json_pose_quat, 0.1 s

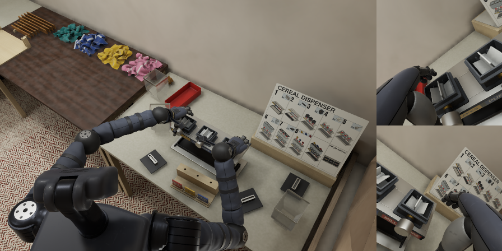R 521 -376 252, 11 -6 -99, 86 -49 13, 96, tips 15 -21 119, 21 114 119, 4 115 121, -13 115 117, -28 112 97. L 693 -131 213, 10 -6 -99, -87 49 -12, 96, tips 15 21 119, 21 -116 119, 4 -116 120, -13 -115 117, -28 -110 98. Base. Camera -196 -320 1337, 61 11 -78, 12 -99 -5
{"right": {"position": [0.521, -0.376, 0.252], "rotation": [0.055, 0.863, 0.501, 0.031], "gripper": 0.096, "thumb": [0.015, -0.021, 0.119], "index": [0.021, 0.114, 0.119], "middle": [0.004, 0.115, 0.121], "ring": [-0.013, 0.115, 0.117], "little": [-0.028, 0.112, 0.097]}, "left": {"position": [0.693, -0.131, 0.213], "rotation": [0.028, -0.504, 0.862, -0.052], "gripper": 0.096, "thumb": [0.015, 0.021, 0.119], "index": [0.021, -0.116, 0.119], "middle": [0.004, -0.116, 0.120], "ring": [-0.013, -0.115, 0.117], "little": [-0.028, -0.110, 0.098]}, "base": [0.000, 0.000, 0.000]}

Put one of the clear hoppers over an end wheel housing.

{"right": {"position": [0.515, -0.383, 0.251], "rotation": [0.052, 0.852, 0.520, 0.028], "thumb": [0.015, -0.025, 0.116], "index": [0.021, 0.118, 0.117], "middle": [0.004, 0.119, 0.118], "ring": [-0.013, 0.119, 0.114], "little": [-0.028, 0.115, 0.093]}, "left": {"position": [0.693, -0.131, 0.225], "index": [0.021, -0.113, 0.120], "middle": [0.004, -0.114, 0.121], "ring": [-0.013, -0.115, 0.118], "little": [-0.028, -0.112, 0.097]}}
